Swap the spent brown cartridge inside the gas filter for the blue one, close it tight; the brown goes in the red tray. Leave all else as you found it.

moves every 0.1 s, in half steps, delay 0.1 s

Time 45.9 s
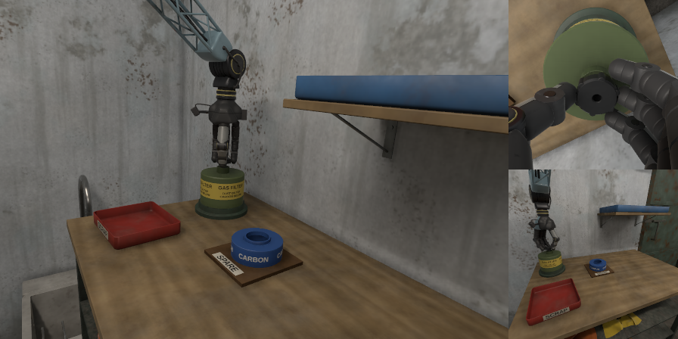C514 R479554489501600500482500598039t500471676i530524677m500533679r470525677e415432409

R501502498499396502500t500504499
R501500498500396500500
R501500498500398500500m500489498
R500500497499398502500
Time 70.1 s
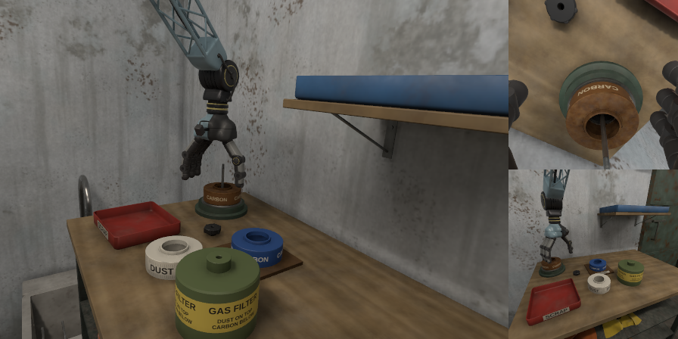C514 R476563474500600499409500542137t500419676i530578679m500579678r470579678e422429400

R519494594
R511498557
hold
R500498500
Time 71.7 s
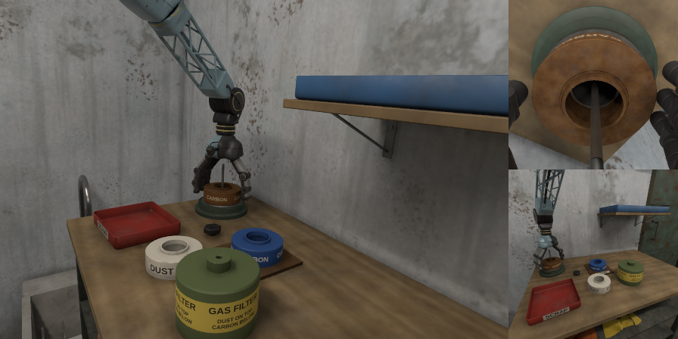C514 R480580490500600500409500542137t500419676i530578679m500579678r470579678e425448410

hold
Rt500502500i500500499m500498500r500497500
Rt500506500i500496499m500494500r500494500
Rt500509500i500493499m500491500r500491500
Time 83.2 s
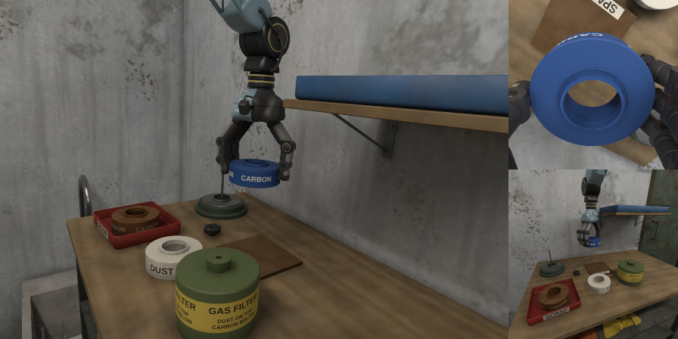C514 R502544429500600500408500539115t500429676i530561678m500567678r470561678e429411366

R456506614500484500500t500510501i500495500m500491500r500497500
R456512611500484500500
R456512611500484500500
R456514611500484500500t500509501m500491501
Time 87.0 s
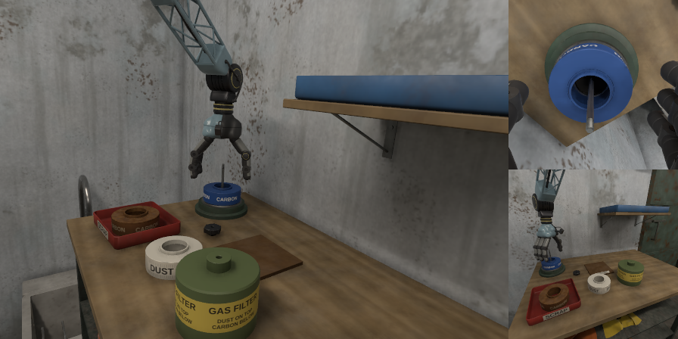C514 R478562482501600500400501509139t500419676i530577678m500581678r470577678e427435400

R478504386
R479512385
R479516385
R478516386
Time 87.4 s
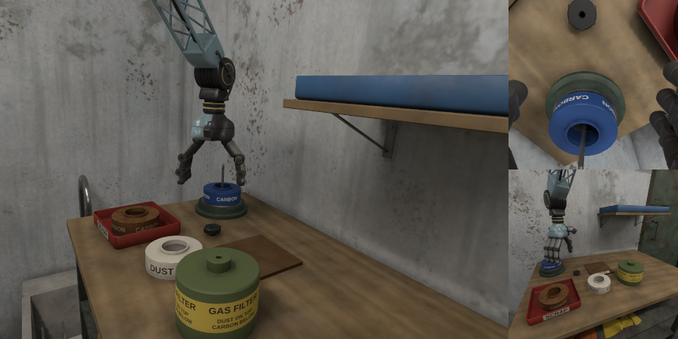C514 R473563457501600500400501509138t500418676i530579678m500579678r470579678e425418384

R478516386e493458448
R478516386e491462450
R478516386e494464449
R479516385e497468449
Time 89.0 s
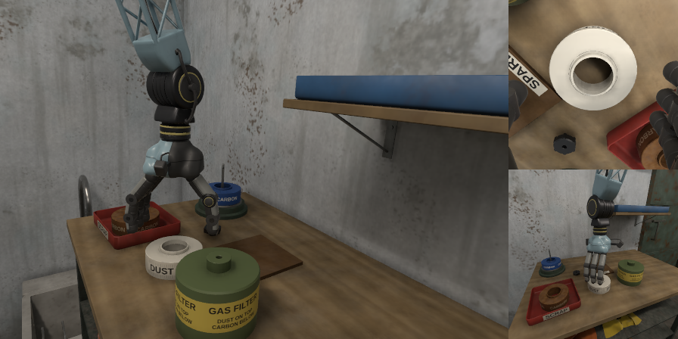C514 R462574405500600500400500509138t500418676i530579678m500579678r470579678e424404361

R502566501
R498554499
R499540502
R500522500
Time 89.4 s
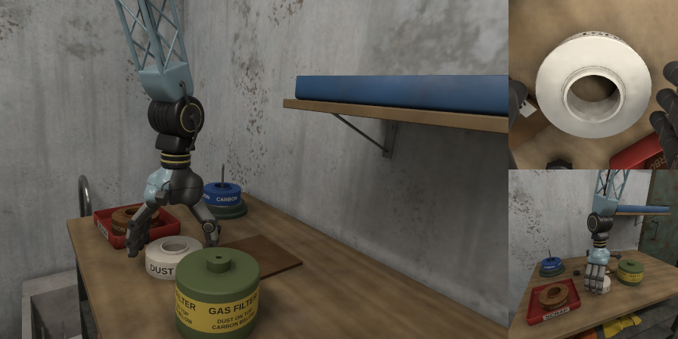C514 R462588405500600500400500509138t500418676i530579678m500579678r470579678e431414368

hold
hold
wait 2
R500500500t500505500i500496500m500496500r500497500
Rt500509500i500493500m500492500r500494500
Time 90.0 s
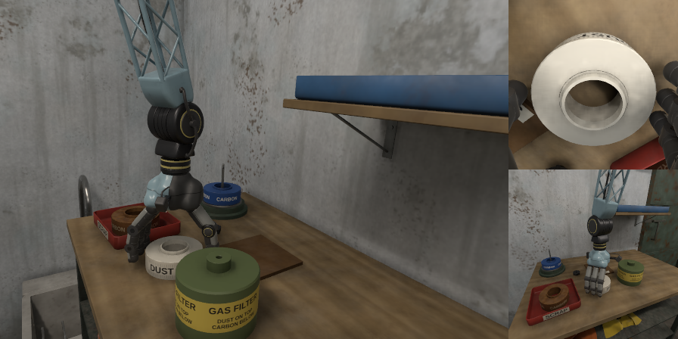C514 R462589405500600500400500509136t500419676i530578678m500578678r470578678e432414369

Rt500511500i500490500m500489500r500491500
Rt500510500i500489500m500489500r500489500
Rt500507500i500495500m500494500r500489500
Rt500506500i500495500m500499500r500496500
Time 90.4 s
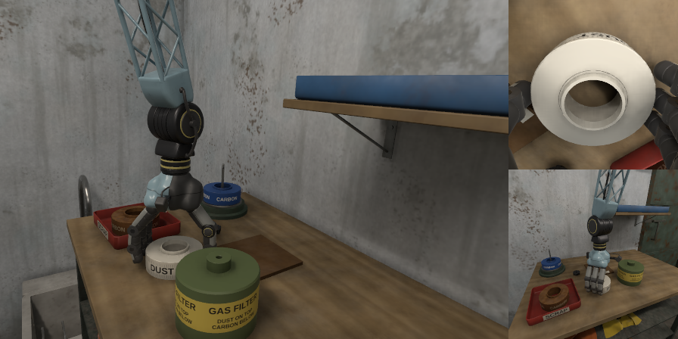C514 R462589405500600500400500509115t500429676i530567678m500568678r470566678e432414369

Rt500494500i500499500m500498500r500501500
Rt500499501i500496500m500494501r500499500
Rt500506502i500494501m500490501r500495500
Rt500514502i500492501m500490501r500492501
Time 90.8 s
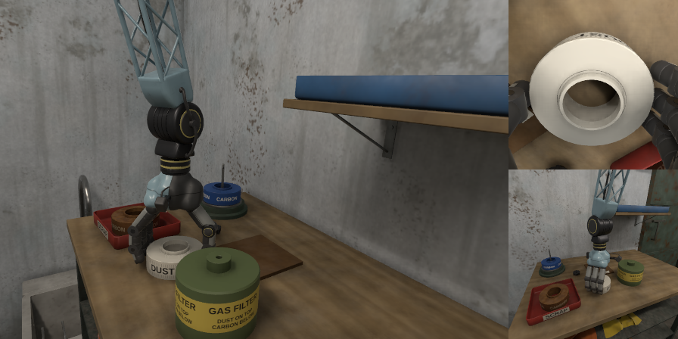C514 R462589405500600500400500509116t500427676i530564678m500566678r470565678e432414369

R500484500
R500458500t500516500i500492500m500486500r500492500e481472482
R500426500m500485500e465450466
R500400500t500516500i500492499e455436453
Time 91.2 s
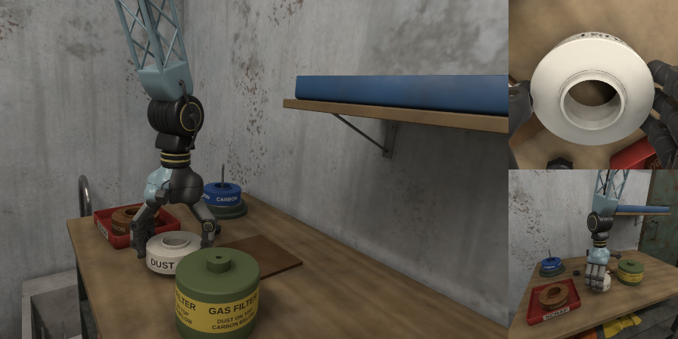C514 R462584405500600500400500509113t500430677i530560679m500566678r470560679e430412367

R500386503t500515501i500493500e447432447
R501380506t500513501i500495500m500489501r500497500e443434449
R503386520t500510501i500497500m500491501r500498500e446446459
R508392540t500507501i500498500m500492501r500499500e452458474
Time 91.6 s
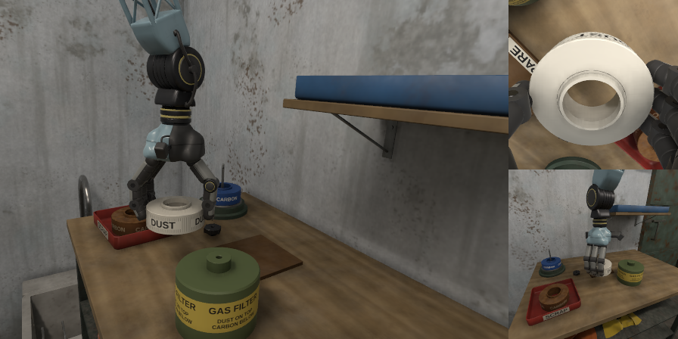C514 R462559406501600500400501509113t500430676i530559678m500566678r470559678e416396356

R513412565t500505501i500499500r500500499e470480498
R518436589t500504500m500493500e488500524
R520464607i500499500e508520545
R522486614e521534557
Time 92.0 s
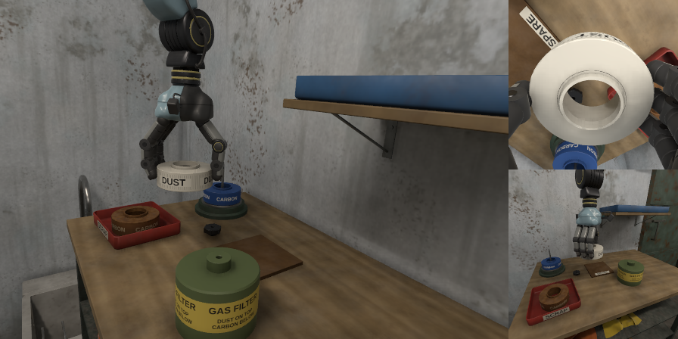C514 R465545419500600500400500509114t500429676i530560678m500566678r470560678e412393356

R523502617t500504501r500500501e528544564
R523508617i500499500r500501501e529550567
R523510617i500501500m500494501r500500501e526552567
R523510617i500500501e523556568
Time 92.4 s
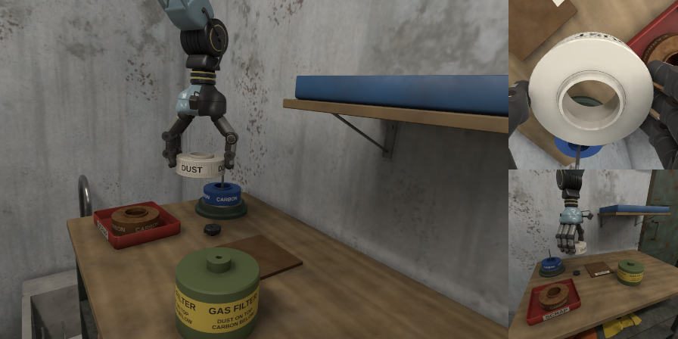C514 R470545442500600499400500509114t500428676i530560678m500565678r470561678e417402368

R521510615t500507501i500499500m500493501r500498500e520558568
R521510615t500508501i500496500m500491500r500497500e519562570
R523508617t500510501i500495500r500496500e516566570
R524508615i500496500m500490500e513572571
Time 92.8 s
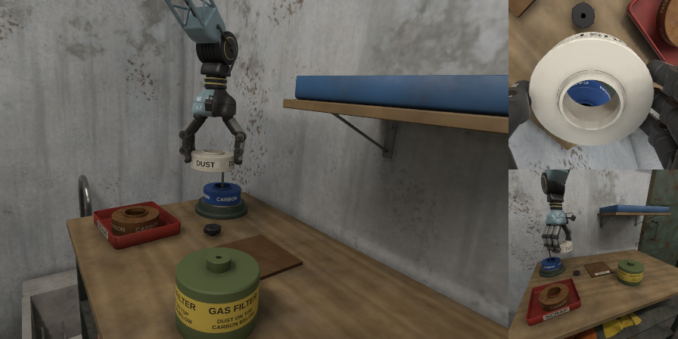C514 R475547468500600499400500509114t500429676i530559678m500565678r470560678e423417386

R522510611i500497500r500498500e512576570
R519508604t500508501i500498500m500492501e507574566
R513506578t500507501r500499500
R508502540t500506501i500499500m500493501
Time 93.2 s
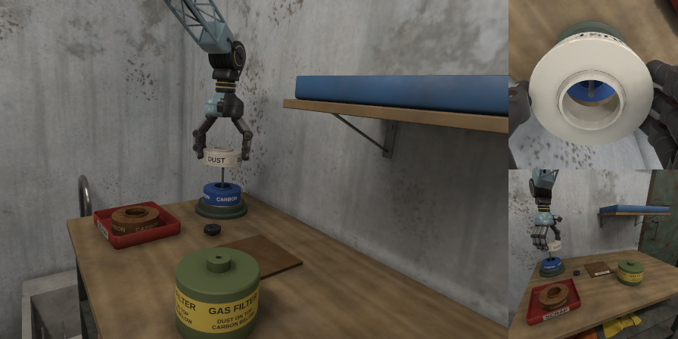C514 R479549489500600499400500509114t500429676i530559678m500566678r470559678e425432399

Rr500499500
Rr500499500
Rt500505500r500499500
R498504499
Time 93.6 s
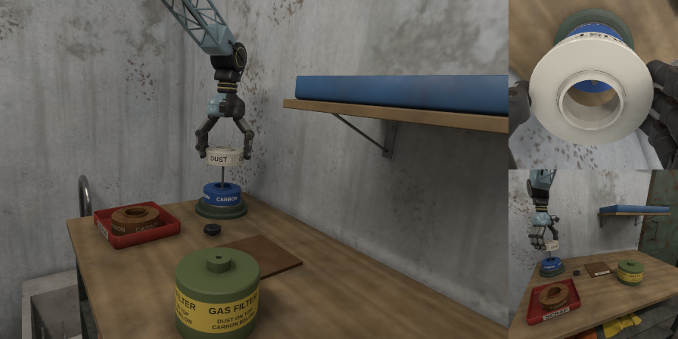C514 R480549490500600500400500509114t500428676i530560678m500566678r470560678e425433400

R498530499
R498558499
R498578499
R498574499
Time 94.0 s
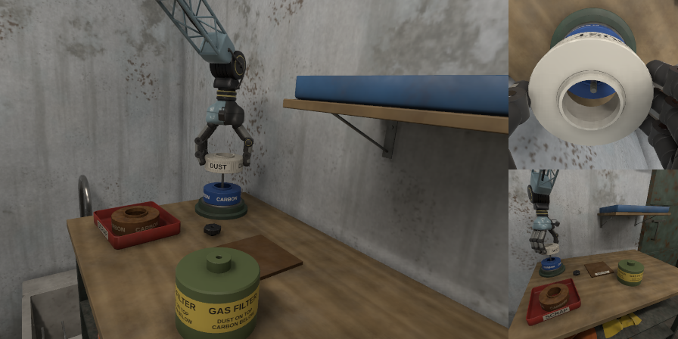C514 R480559490500600500400500509114t500428675i530560678m500565678r470560678e427437402

R498558499i500499500m500494500r500501500
R498542499t500505501
R500528500
R500520500r500499500
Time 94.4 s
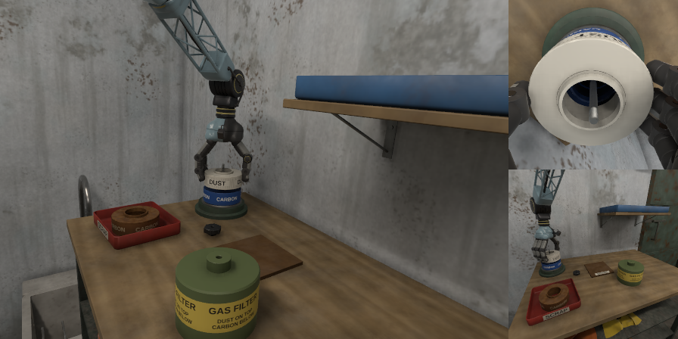C514 R479569490500600500400500509114t500428675i530560678m500565678r470560678e428442404

R500512500
hold
Rt500505501m500492501
Rt500506501
Ri500498500
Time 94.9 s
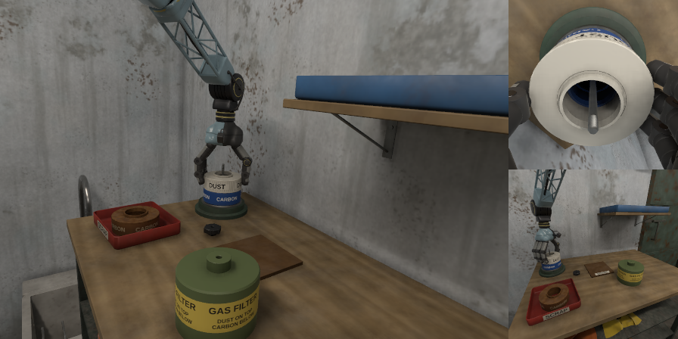C514 R479570490500600500400500509115t500428676i530560678m500566678r470560678e429443404

R500502500t500503500i500499500m500496500
Rt500499500i500500501m500500499r500499500
R500504500i500501500m500501500r500501500
Rt500499500i500501500
Rt500499500i500501500m500501501r500502500
Rt500498500i500502500m500501500r500502500
R501476498t500495500i500505500m500504500r500506500
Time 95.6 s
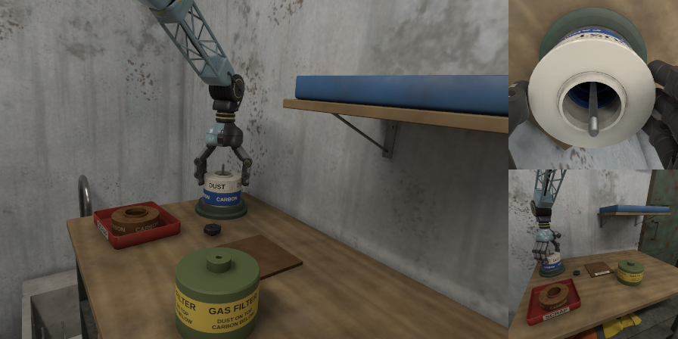C514 R479571490500600500400500509118t500427676i530562679m500568678r470562678e429443404

R500434497t500494500i500511500m500507500r500511500
R501402481t500493500i500514500m500510501r500514500
R504398453t500492500i500514499m500511500r500514499
R508426423t500491500i500513499m500510500r500512499
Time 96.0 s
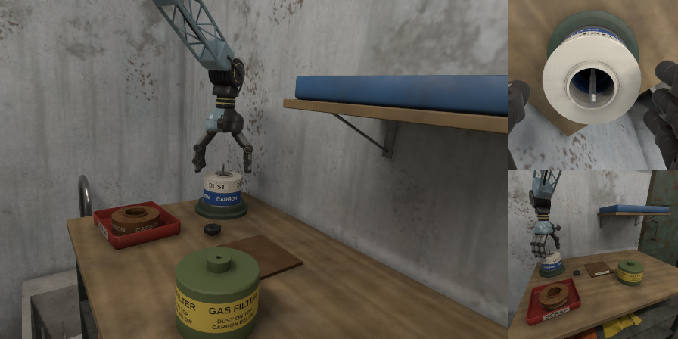C514 R479557488501600500400501509133t500421676i530573679m500577678r470573679e427437401

R513458399t500492501i500511500m500509500r500511500
R511488385t500494502i500512500m500506501r500510501
R511502380i500507500m500506500r500508500
R511508380t500495500i500504500
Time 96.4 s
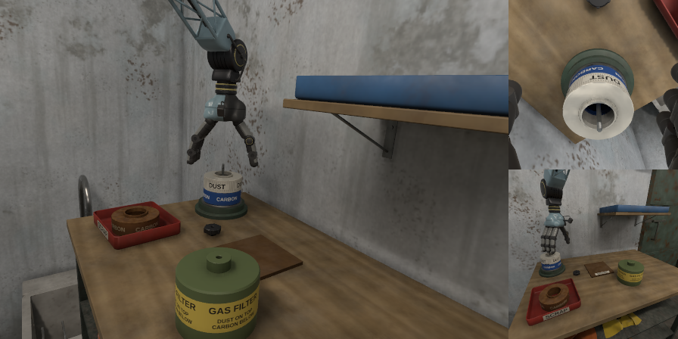C514 R481550465501600500400501509152t500411677i530590678m500588678r470589678e426419384

R511508380
R511508380
R511508380e500464438
R510508382e498466440
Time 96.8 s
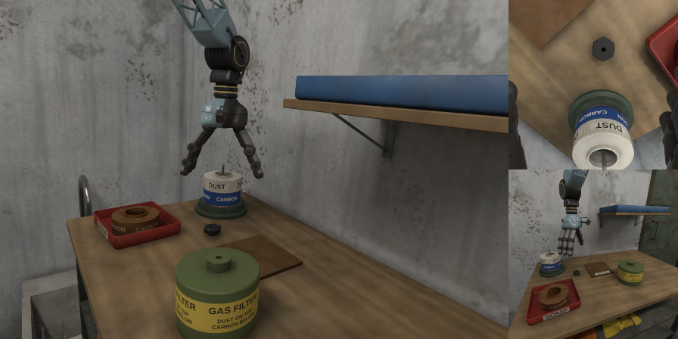C514 R483552441501600500400501509152t500407676i530591678m500591678r470590678e427411370

R510508382e500470438
R511508380499500502500e502472438
R512508379e501476437
R511508380e500478438
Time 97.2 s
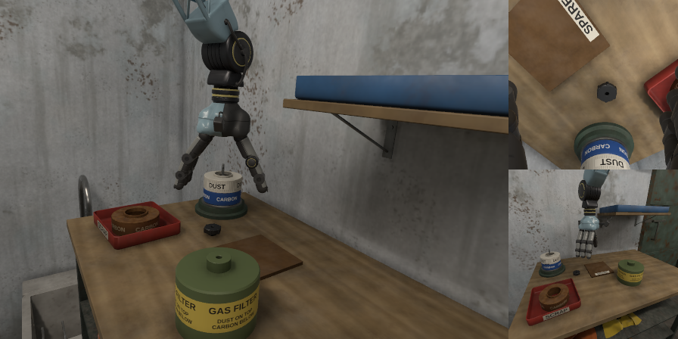C514 R485554420500600500400500508152t500407676i530591678m500591678r470590678e426406361

R510508382e500480438
R510508382e501482440
R511508380e500484438
R511510380e500488438
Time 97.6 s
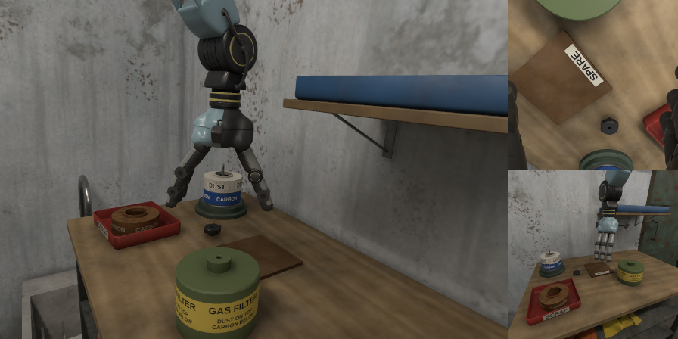C514 R487556393500600500400500508152t500407676i530591678m500591678r470590678e426401345

R511508380e500490438
R511508385e500490441
R509508394e499492446
R507506421e502496460
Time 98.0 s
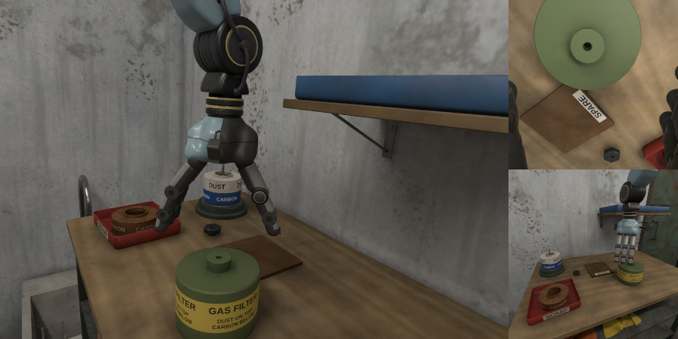C514 R489557370500600500400500508152t500407676i530591678m500591678r470590678e426399333

R503504461e499498480
R501500491e500500497
Re499500504
hold
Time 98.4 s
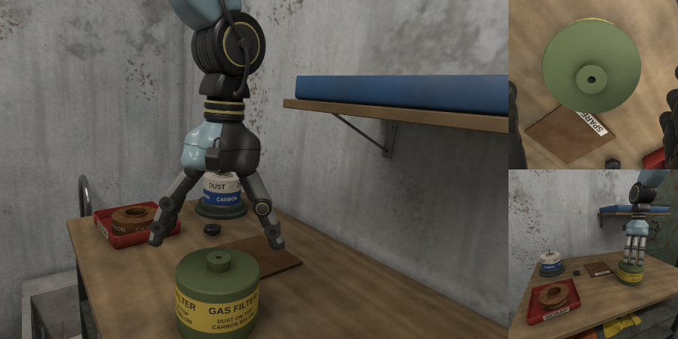C514 R489558365500600500400500508152t500407676i530591678m500591678r470590678e426399330

R501504498
R501530498
R502558501
R502572501
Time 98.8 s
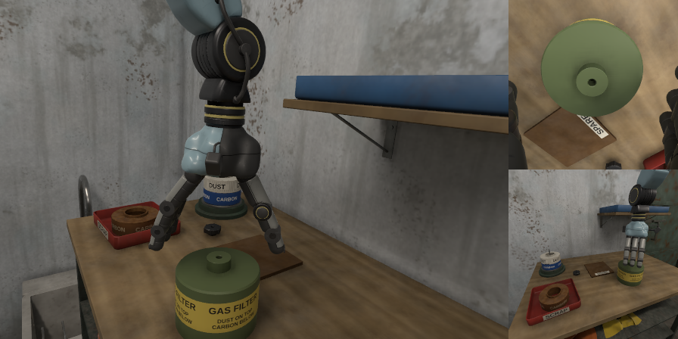C514 R489563365500600500400500509152t500407676i530591678m500591678r470590678e429402331

R500566500
R498552499
R498540499
R500522500
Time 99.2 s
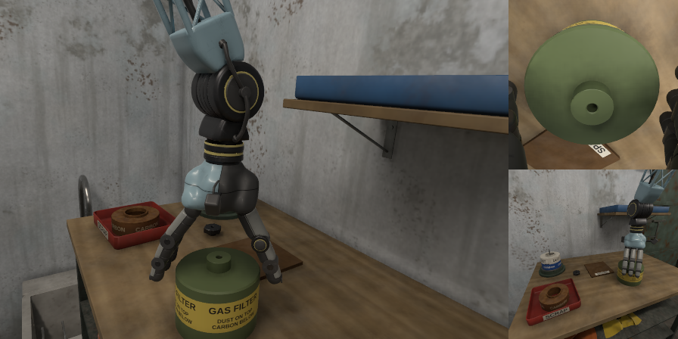C514 R489575365500600500400500508152t500407676i530591678m500591678r470590678e436408334

R500508500
hold
hold
hold
Rt500504500i500496500m500496500r500496500
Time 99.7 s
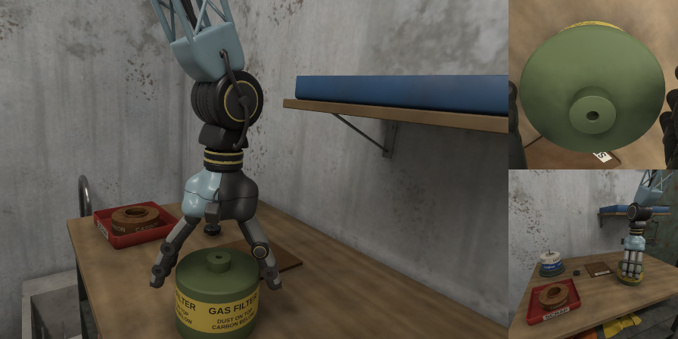C514 R490576365500600500400500509152t500407676i530591678m500590678r470590678e437409334

Rt500507500i500493500m500492500r500493500
Rt500510499i500490500m500490500r500490500
Rt500510499i500490500m500489500r500490500
Rt500509499i500489500m500490500r500489500
Rt500508500i500490500m500495500r500491500
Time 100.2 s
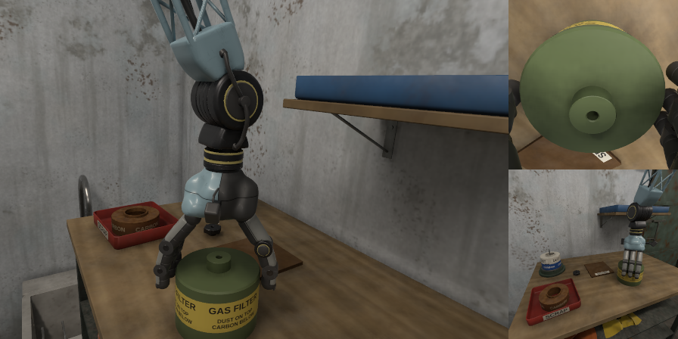C514 R489576365500600500400500509136t500418676i530579679m500578678r470578678e437409334

Rt500499500i500496499m500501500r500496499
Rt500496501i500501500m500499501r500501500
Rt500508503i500497501m500492502r500496501
Rt500525504i500488502m500483502r500487502
